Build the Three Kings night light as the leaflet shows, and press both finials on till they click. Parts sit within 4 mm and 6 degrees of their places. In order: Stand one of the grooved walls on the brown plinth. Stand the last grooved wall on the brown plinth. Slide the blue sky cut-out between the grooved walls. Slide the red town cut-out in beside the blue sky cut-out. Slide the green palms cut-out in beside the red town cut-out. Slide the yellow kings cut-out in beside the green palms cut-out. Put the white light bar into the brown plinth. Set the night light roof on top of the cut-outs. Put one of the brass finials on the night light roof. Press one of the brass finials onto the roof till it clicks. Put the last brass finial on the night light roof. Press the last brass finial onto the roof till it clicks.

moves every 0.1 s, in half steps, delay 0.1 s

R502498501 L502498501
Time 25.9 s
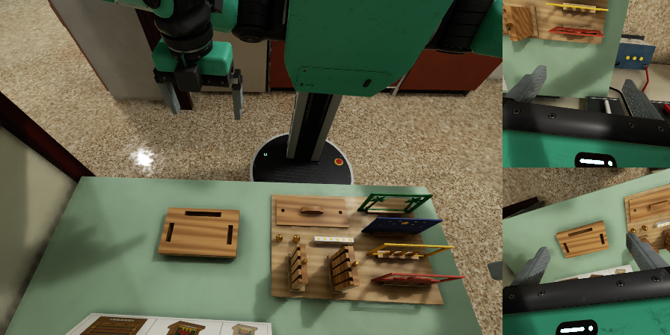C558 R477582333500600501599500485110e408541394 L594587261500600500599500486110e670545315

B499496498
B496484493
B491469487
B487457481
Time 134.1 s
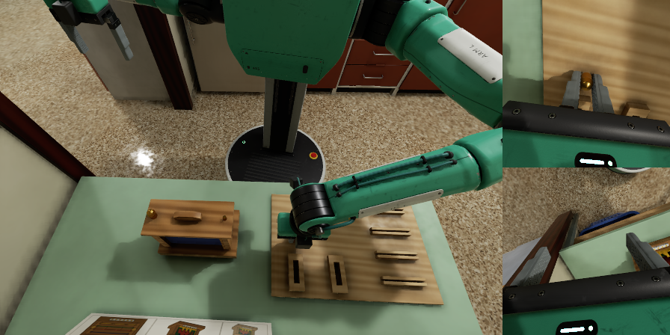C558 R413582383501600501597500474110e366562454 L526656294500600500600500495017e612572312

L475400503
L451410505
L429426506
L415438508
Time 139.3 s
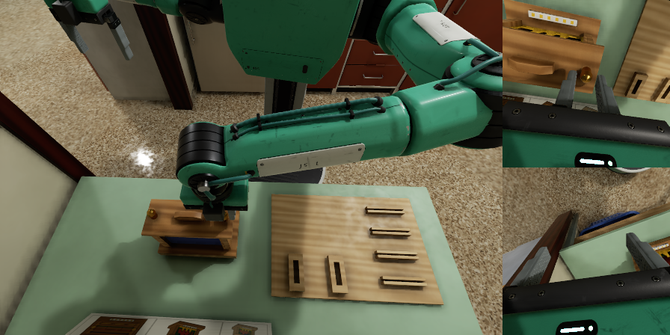C558 R413582383500600501597500474110e366562454 L482620297500600500600500496028e574556311

L502516501e496506499
Le494498501
hold
L502498501500500500472
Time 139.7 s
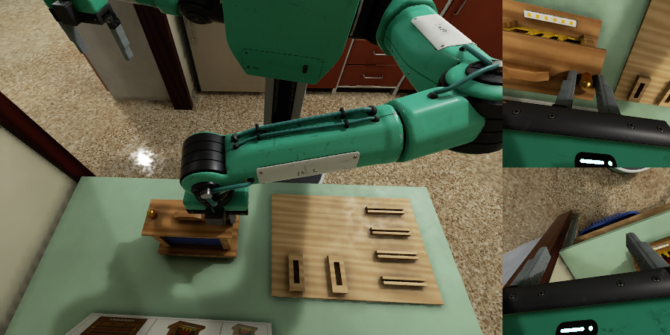C558 R413582383500600501597500474110e366562454 L482624297500600500600500496028e574557311

hold
hold
hold
hold
L503492502
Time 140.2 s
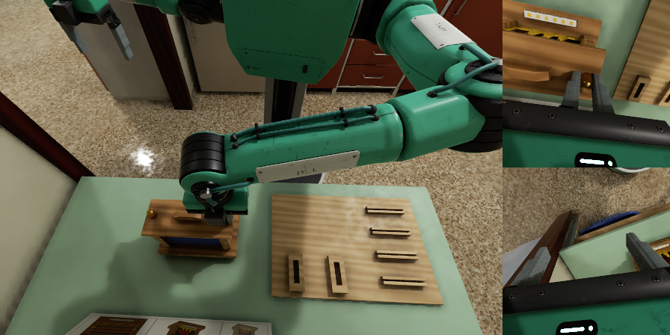C558 R413582383501600501597500474110e366562454 L482624297500600500600500496017e574557311

L503488502
L502488501
hold
hold
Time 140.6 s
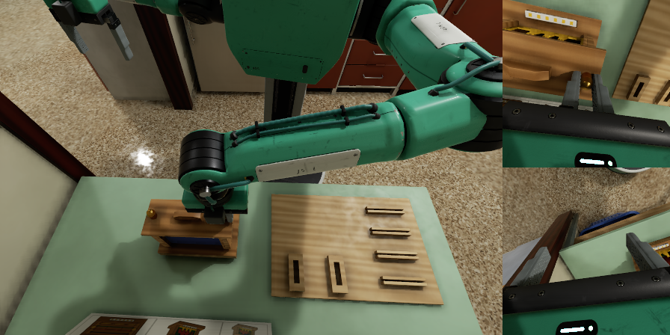C558 R413582383501600501597500474110e366562454 L482623297500600500600500496017e574556311

hold
L503500502
L503504502
L504506501
L504508501500500500517
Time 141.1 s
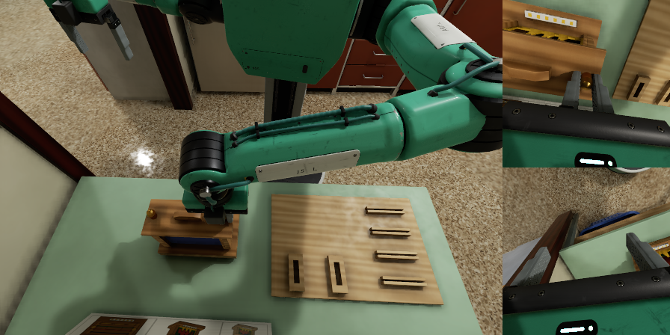C558 R413582383500600501597500474110e366562454 L482624297500600500600500496017e574556311

hold
L502502501
hold
L502494501
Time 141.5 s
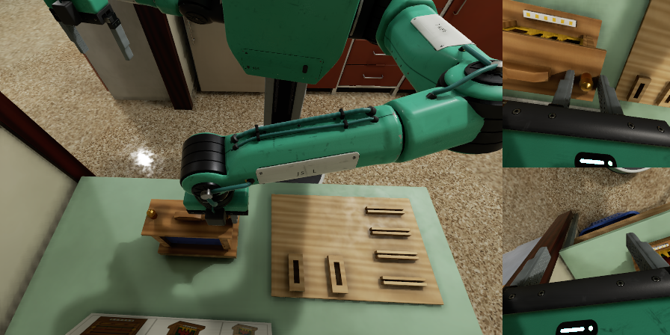C558 R413582383500600501597500474110e366562454 L482625297500600500600500496034e574557311

L503474502
L500450503500500500504
L494428511
L484418523499500502516e486458512
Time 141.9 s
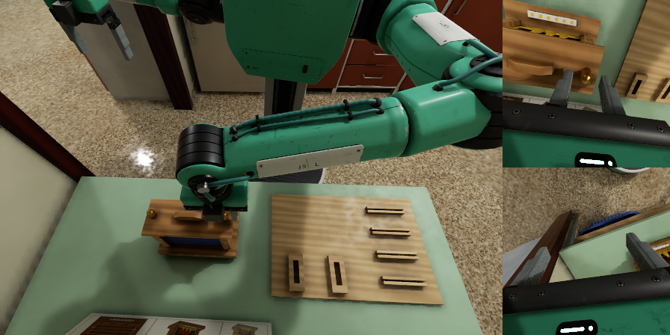C558 R413582383500600501597500474110e366562454 L482618297500600500600500496038e574555311

L470428542e472460513
L457444558500500500515e458466515
L451454566
L452458564
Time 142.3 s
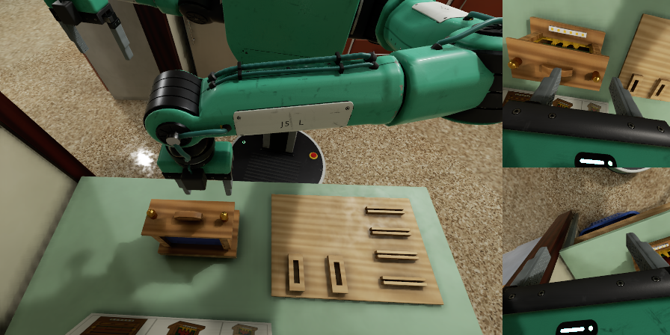C558 R413582383500600501597500474110e366562454 L475604307500600499600500496070e569547314

L470472542
hold
hold
hold
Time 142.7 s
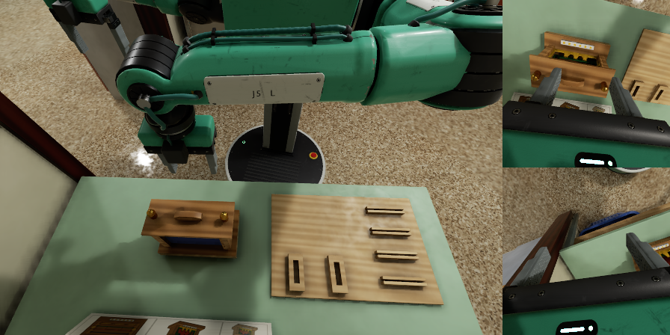C558 R413582383501600501597500474110e366562454 L469600314500600499600500496070e563543316

hold
hold
hold
hold
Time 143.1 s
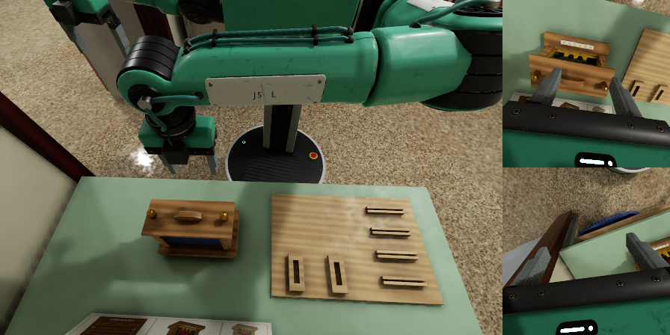C558 R413582383501600501597500474110e366562454 L469600314500600500600500496070e563543316

hold
hold
hold
hold
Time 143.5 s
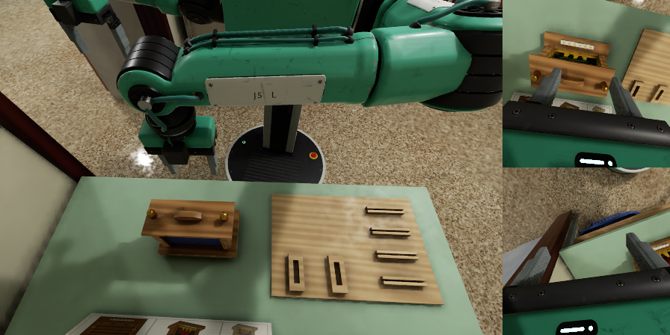C558 R413582383500600501597500474110e366562454 L469600314500600500600500496070e563543316

hold
hold
hold
hold
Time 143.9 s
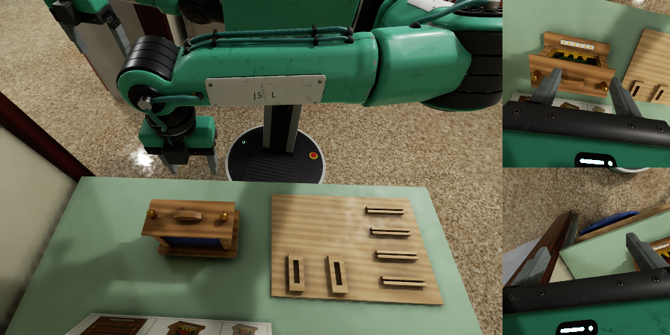C558 R413582383501600501597500474110e366562454 L469600314500600500600500496070e563543316

done
